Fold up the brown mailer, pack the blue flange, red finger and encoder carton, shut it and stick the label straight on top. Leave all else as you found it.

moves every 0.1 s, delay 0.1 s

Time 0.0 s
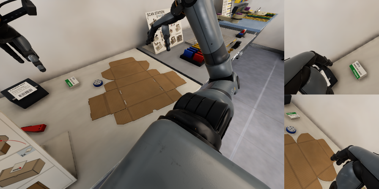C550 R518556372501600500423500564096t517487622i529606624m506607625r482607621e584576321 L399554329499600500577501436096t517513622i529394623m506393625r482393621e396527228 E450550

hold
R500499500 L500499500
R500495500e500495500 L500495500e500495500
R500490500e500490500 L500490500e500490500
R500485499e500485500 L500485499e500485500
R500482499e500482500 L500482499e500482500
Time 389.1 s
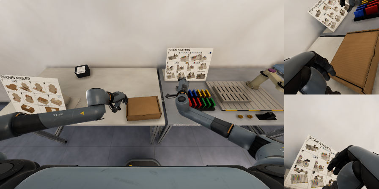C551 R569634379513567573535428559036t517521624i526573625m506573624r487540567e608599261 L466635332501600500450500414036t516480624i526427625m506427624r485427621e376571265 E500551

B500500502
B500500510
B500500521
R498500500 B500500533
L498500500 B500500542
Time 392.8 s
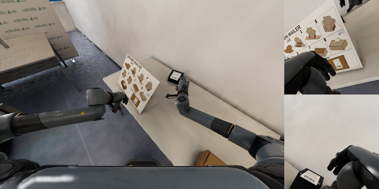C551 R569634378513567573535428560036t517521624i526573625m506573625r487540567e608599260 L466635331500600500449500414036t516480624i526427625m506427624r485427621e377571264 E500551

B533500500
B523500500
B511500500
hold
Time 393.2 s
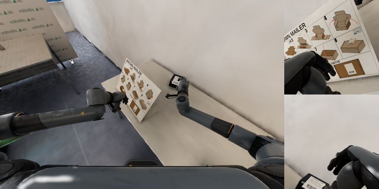C552 R569634378513567573535428560036t517521624i526573625m506573624r487540567e608599259 L466635331500600500449500414036t516480624i526427625m506427624r485427621e377571264 E500551

hold
R500503500501500500500
R501510506501500499500
R501518511503500498500
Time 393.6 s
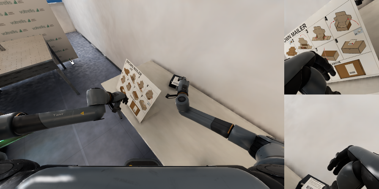C551 R569634379513566574534427559036t517521624i526573625m506573624r487540567e608599262 L466635332500600501449501414036t516480624i526427625m506427624r485427621e377571266 E500551

R502523513504500498500
R502526512504500498500
R502525512504500497500
R503522513504500498500
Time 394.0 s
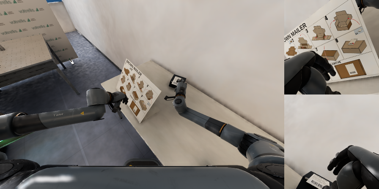C551 R570644384515562577532423555036t517521624i526573625m506573625r487540567e602603264 L466635332500600500449500414036t516480624i526427625m506427624r485427621e377571265 E500551

R503519514503500499500
R503513514502500499500
R503507513
R504503513
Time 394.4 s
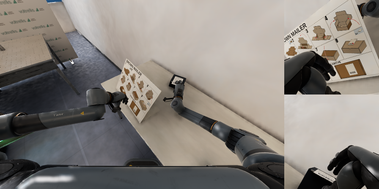C551 R572652390517558580530420551036t517521624i526573625m506573625r487540567e595606270 L466635332500600500449500414036t516480624i526427625m506427624r485427621e377571265 E500551

R504502512
R502501509
R502500506
R501500503
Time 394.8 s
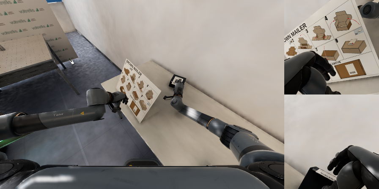C551 R573653395517557580530420551036t517521624i526573625m506573625r487540567e592606274 L466635332500600500449500414036t516480624i526427625m506427624r485427621e377571265 E500551

hold
hold
hold
Rt500505500i500495500m500495500
hold
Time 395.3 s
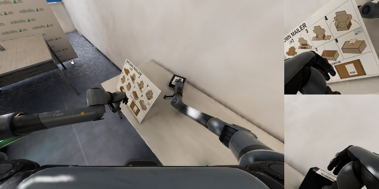C551 R574653396517558580530420551036t517521624i526573625m506573625r487540567e592606274 L466635332500600500449500414036t516480624i526427625m506427624r485427621e377571265 E500551

Rt500505500i500495500m500495500
Rt500504500i500495500m500495500
Rt500504500i500495500m500495500
Rt500504500i500495500m500495500
